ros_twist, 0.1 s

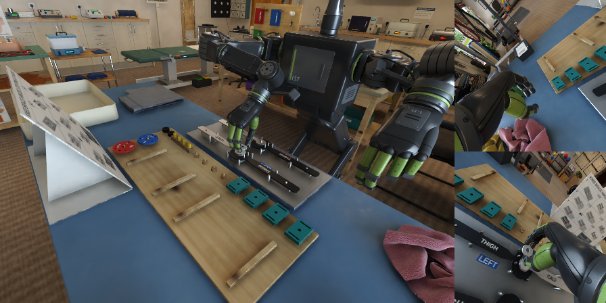R 472 50 79, 3 0 -100, 100 1 3, 23, tips 15 27 125, 24 65 126, 7 65 126, -10 41 59, -22 41 53. L 479 392 181, 0 1 -100, -100 -1 0, 24, tips 15 -27 125, 24 -67 125, 6 -67 125, -10 -40 66, -21 -39 60. Base. Camera 906 456 440, -57 -62 -55, -76 65 4

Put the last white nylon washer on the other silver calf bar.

right_twist: {linear: {x: -0.222, y: -0.041, z: 0.001}, angular: {x: 0.00, y: 0.00, z: 0.00}}
right_gripper: {position: 0.008}
right_thumb: {thumb_x: 0.000, thumb_y: 0.000, thumb_z: 0.000}
right_index: {index_x: 0.000, index_y: 0.000, index_z: 0.000}
right_middle: {middle_x: 0.000, middle_y: 0.000, middle_z: 0.000}
right_ring: {ring_x: 0.000, ring_y: 0.000, ring_z: 0.000}
right_little: {little_x: 0.000, little_y: 0.000, little_z: 0.000}
left_twist: {linear: {x: 0.000, y: 0.000, z: 0.000}, angular: {x: 0.00, y: 0.00, z: 0.00}}
left_gripper: {position: 0.024}
left_thumb: {thumb_x: 0.000, thumb_y: 0.000, thumb_z: 0.000}
left_index: {index_x: 0.000, index_y: 0.000, index_z: 0.000}
left_middle: {middle_x: 0.000, middle_y: 0.000, middle_z: 0.000}
left_ring: {ring_x: 0.000, ring_y: 0.000, ring_z: 0.000}
left_little: {little_x: 0.000, little_y: 0.000, little_z: 0.000}
cmd_vel: {linear: {x: 0.000, y: 0.000}, angular: {z: 0.00}}
